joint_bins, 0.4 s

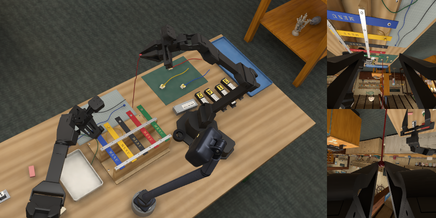R joints 44 -30 83 -1 62 -9, 297 -245 1314, 66 62 -41, -73 67 -16, 11. L joints 55 23 65 27 64 -48, 319 -40 1035, -6 -62 -78, 99 -12 1, 66. Camera -257 546 2343, 27 -52 -81, -76 -63 15

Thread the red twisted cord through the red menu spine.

132 125 134 127 126 129 30 128 128 128 128 128 128 255
